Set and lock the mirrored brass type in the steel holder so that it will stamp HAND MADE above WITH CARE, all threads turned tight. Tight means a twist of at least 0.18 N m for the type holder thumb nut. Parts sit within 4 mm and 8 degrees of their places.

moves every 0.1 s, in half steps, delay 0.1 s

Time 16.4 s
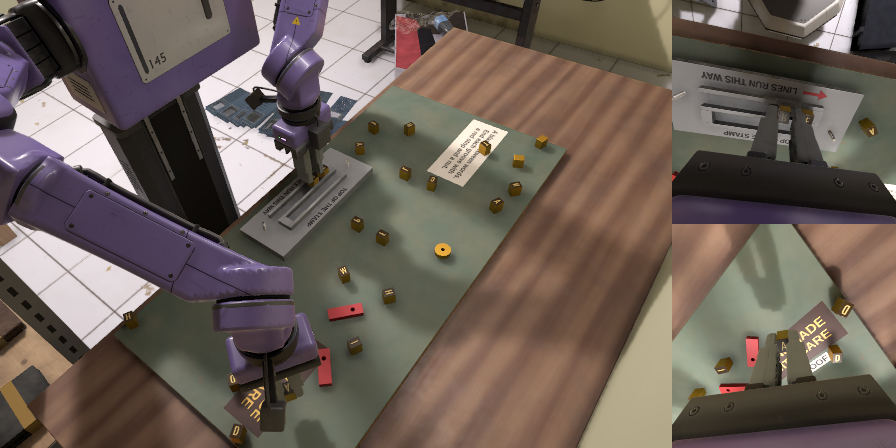C549 R472656317501600499407500464013e399569346 L474656416501600500560500580019e491541471

R495486665495472499500e479444515 L615496496501576502500
R496494675493470497500 L648506494501598502500
R495498681493468497500 L668510496500610500500
R493500682495468496500 L677510498500616500500e583592564
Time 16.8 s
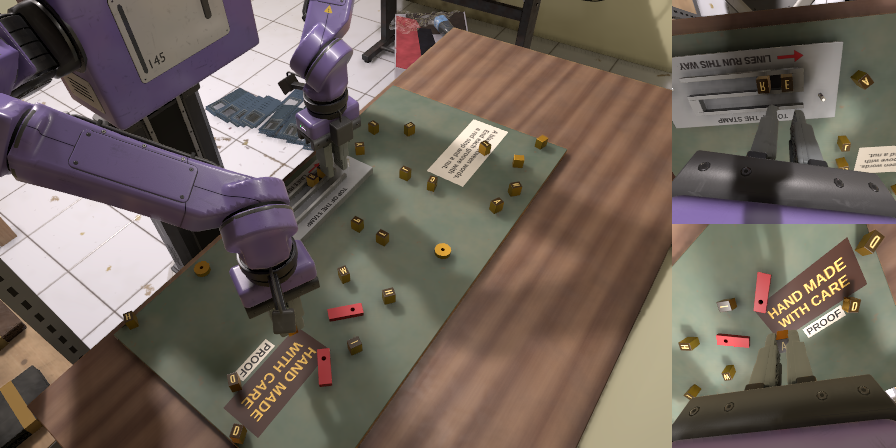C549 R471653340502600495412500452013e396559348 L488654415500600500583500556019e502547479

R493500682495468496500 L679512499499618498500e571594555
R492500680495470496500 L672514499501616497500e556594543
R495500681495470496500 L643524500501598497500
R495500681495468496500 L603530501501574497500
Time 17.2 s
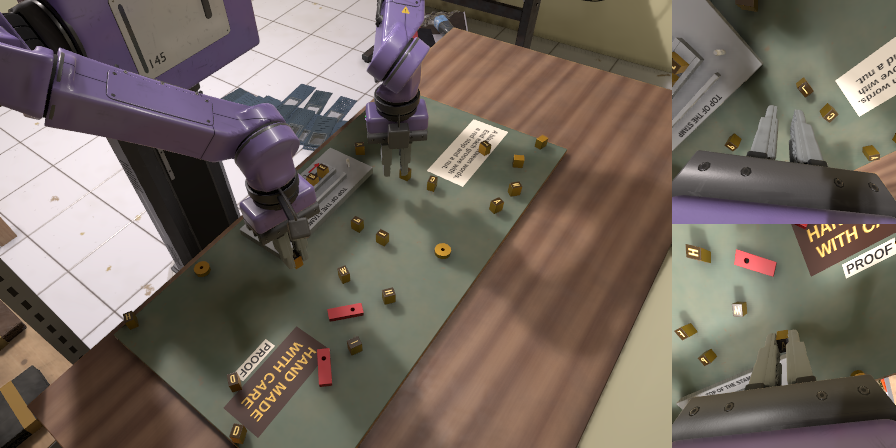C549 R471652368506600492422500438013e400551354 L515656414499600500600501496019e514561488

R492500680497468495500e565470568 L559524501499546498500
R492502676497470495500e568476573
R493508647497474495500 L508504498
R494514609498480497500
